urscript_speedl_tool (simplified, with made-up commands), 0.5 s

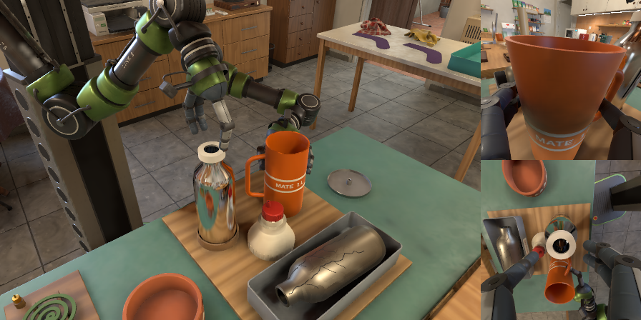R -63 353 574, 0 100 0, -62 0 78, 67, tips 0 -43 146, 12 42 147, -12 42 147. L 106 517 683, -5 19 -98, -100 0 5, 96, tips 0 55 145, 12 -58 146, -12 -58 146. Base. Camera 1520, -1 59 81, 100 1 0

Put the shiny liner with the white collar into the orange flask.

right: speedl(in_tool([0.001, -0.002, 0.097, 0.01, 0.02, 0.00]), a=5)
right: rq_move(137)
right: set_thumb([0.000, 0.010, 0.000])
right: set_index([0.000, -0.011, 0.000])
right: set_middle([0.000, -0.011, 0.000])
left: speedl(in_tool([0.000, 0.000, 0.000, 0.00, 0.00, 0.00]), a=5)
left: rq_move(91)
left: set_thumb([0.000, 0.000, 0.000])
left: set_index([0.000, 0.000, 0.000])
left: set_middle([0.000, 0.000, 0.000])
set_base([0.000, 0.000, 0.000])
